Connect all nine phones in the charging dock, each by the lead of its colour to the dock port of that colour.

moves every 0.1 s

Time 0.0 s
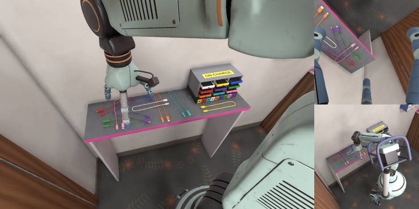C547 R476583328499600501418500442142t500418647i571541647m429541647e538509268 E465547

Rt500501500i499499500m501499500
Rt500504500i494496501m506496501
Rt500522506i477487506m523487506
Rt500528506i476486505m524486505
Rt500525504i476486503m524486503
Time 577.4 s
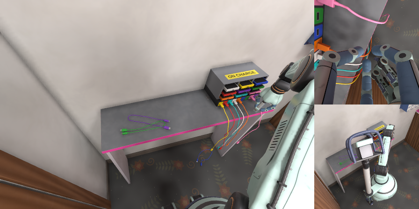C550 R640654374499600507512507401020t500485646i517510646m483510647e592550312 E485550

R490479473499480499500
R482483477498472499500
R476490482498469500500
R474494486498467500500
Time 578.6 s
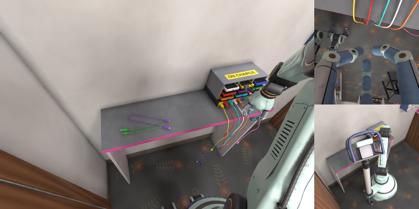C550 R612644355499600500600501499020t500485646i517510646m483510647e574529300 E485550

R481497491499467501500
R481497491500467500500
R481496491500467500500
R481496490500467501500
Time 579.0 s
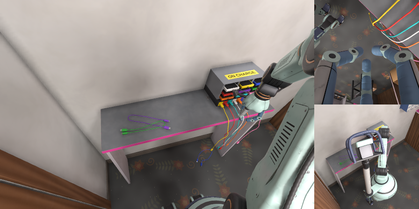C550 R603642351499600499588501548020t500485646i517510646m483510647e569525296 E485550

R481496490500467501500
R481497491500467500500
R480497491500467500500
R480496491500467501500
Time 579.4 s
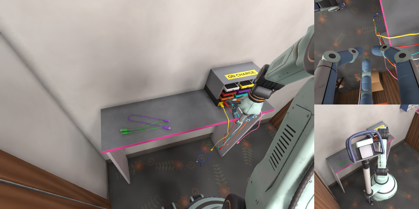C550 R595641346500600499553501585020t500485646i517510646m483510647e564521292 E485550

R481496491500467501500
R481496490500467500500
R479496490500467500500
R478496490500467501500
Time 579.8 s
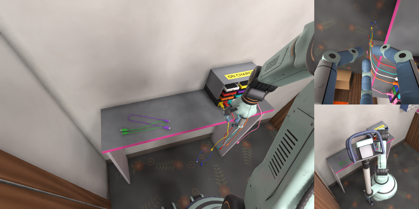C550 R586639342500600499506501600020t500485646i517510646m483510647e559518287 E485550

R479496490500467501500
R478496489500467500500
R477496488501467500500
R476496488501467501500
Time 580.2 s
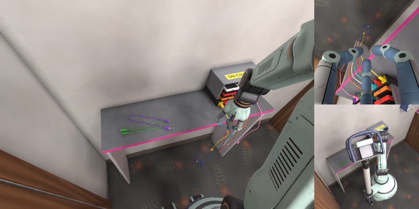C550 R576638337501600500456500590020t500485646i517510646m483510647e554514281 E485550

R475497488500468501500
R478501490500474500500
R483505492499481500500
R491504495499490501500
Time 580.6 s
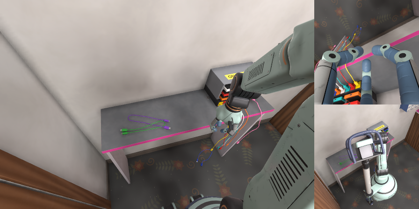C550 R567638333501600500428501569020t500485646i517510646m483510647e550513276 E485550

hold
hold
R500500500500500500500t500491500i497498500m503498500
Rt500483500
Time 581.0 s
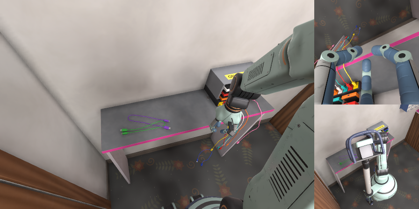C550 R567639333500600500427500568021t500480647i516509646m484509647e550513276 E485550

hold
hold
hold
hold
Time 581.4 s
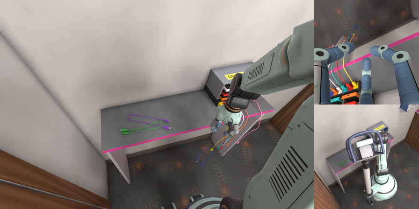C550 R567639333500600500427500568027t500468646i514508646m486508647e550513276 E485550

hold
hold
hold
hold
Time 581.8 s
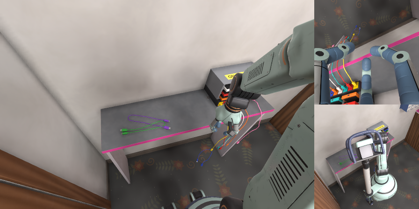C550 R567639333500600500427500568027t500468646i514508646m486508647e550513276 E485550

B498497502
B496493506
B493489510
B491485513
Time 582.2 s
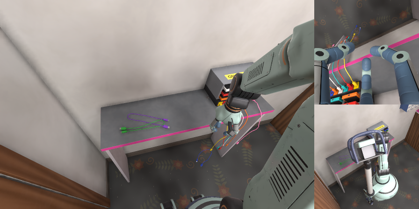C550 R567639333500600500427500568027t500468646i514508646m486508647e550513276 E485550

B489481516
B487478519
B485475522
B484472524
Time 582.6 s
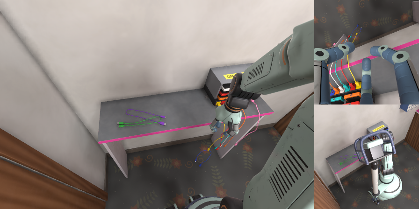C550 R567638333500600500427500568027t500468646i514508646m486508647e549513277 E485550

B482469526
B481467528
B480465530
B479463531
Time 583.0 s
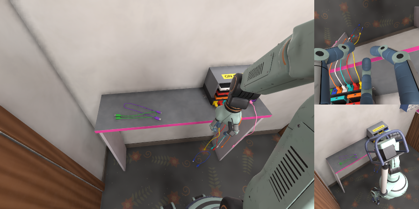C550 R567638333500600500427500568027t500468646i514508646m486508647e548513277 E485550

B478462533
B478462533
B478462533
B478461533
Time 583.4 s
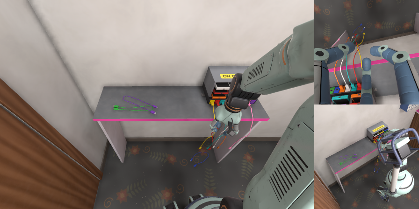C550 R567638333500600500427500569027t500468646i514508646m486508647e548513277 E485550

B478462532
B478463531
B480465530
B481466529
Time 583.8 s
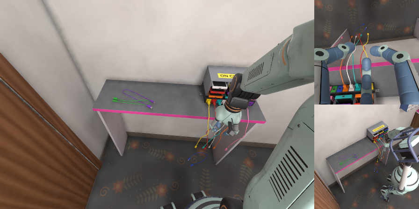C550 R567638333500600500427500568027t500468646i514508646m486508647e548513277 E485550

B482469527
B483471525
B484474523
B487477519
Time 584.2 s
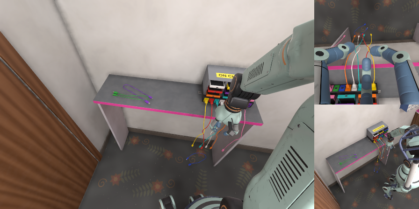C550 R567639333500600500427500568027t500468646i514508646m486508647e549513277 E485550

B489481516
B491485513
B493488511
B495492507
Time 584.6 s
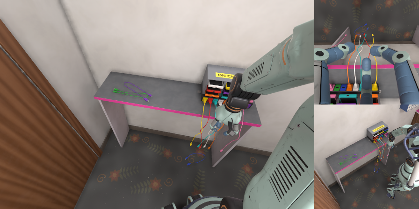C550 R567638333500600500427500569027t500468646i514508646m486508647e550513276 E485550

B497496503
hold
hold
hold
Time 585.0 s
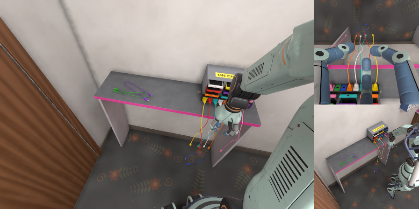C550 R567638333500600500427500569027t500468646i514508646m486508647e550513276 E485550

hold
hold
R500501500
R500505499e500505500
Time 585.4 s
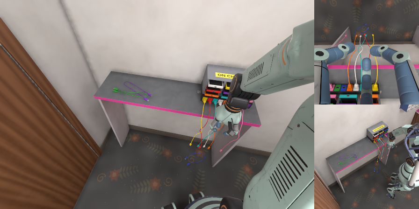C550 R567639333500600500427500568027t500468646i514508646m486508647e550513276 E485550

R500510499e499511499
R500515499e499517498
R500517499500500500500e499521497
R500520500e499523498
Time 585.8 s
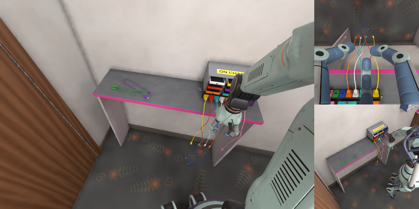C550 R567639332500600500427500569027t500468646i514508646m486508647e550512276 E485550

R500524501e500524501
R500524501e500522502
R500522500e500521501
R500519500e499520499
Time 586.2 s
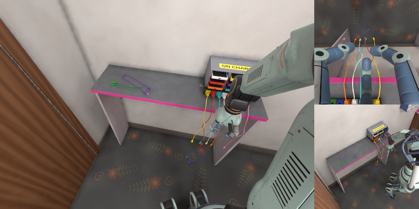C550 R567640331500600500427500568027t500468646i514508646m486508647e550513276 E485550

R500520501e499520500
R500520501e499520500
R500520500e499520500
R500521500e499520501
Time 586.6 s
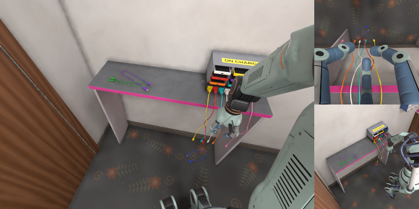C550 R568640331500600500427500569027t500468646i514508646m486508647e550513275 E485550

R500521500e499520501
R500521501e499521502
R500520501e499520501
R500520500e498520501
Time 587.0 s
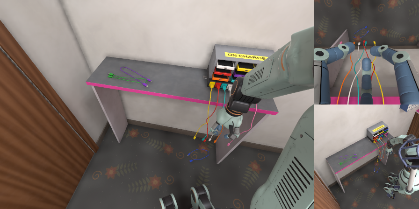C550 R568640330500600500427500569027t500468646i514508646m486508647e550513274 E485550

R500521500e498520501
R500521500e498521501
R500520500e497521501
R500521500e497521501
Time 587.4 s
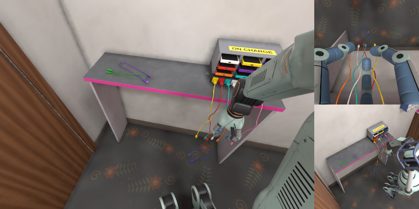C550 R569640327500600500427500569027t500468646i514508646m486508647e550513273 E485550

R500520501e497521501
R500520501e497521501
R500519500e496521500
R500519500e496521500
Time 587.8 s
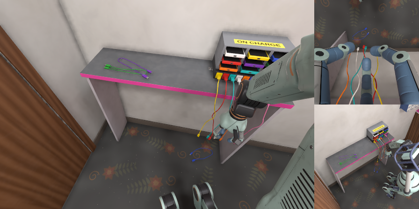C550 R569639325500600500427500568027t500468646i514508646m486508647e549512270 E485550

R499519500e496521500
R500520500e497520501
R500520500e497519501
R500518500e497518500
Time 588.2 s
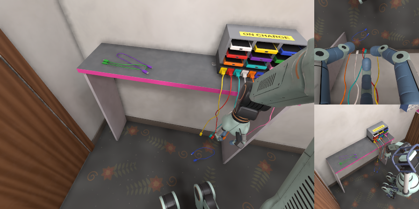C550 R570638322500600500427500569027t500468646i514508646m486508647e548511267 E485550

R500514499e497516498
R500510499e498512498
R500508499e499507500
hold
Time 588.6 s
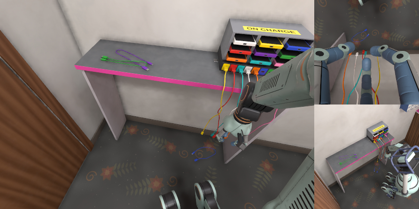C550 R570637320500600500427500568027t500468646i514508646m486508647e548512265 E485550

hold
R500502500
R501512498
R502524496
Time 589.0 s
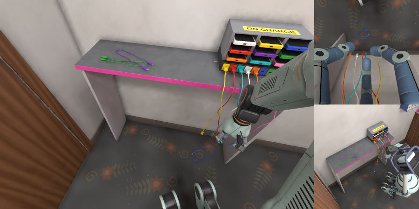C550 R571641320500600500427500569027t500468646i514508646m486508647e548512267 E485550

R503536495
R503544493
R503549492
R502550493
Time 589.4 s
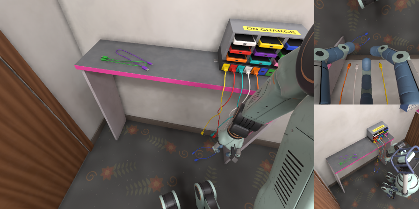C550 R572661317500600499427500568027t500468646i514508646m486508647e553519282 E485550

R502542494
R502532496
R501525497
R501522498
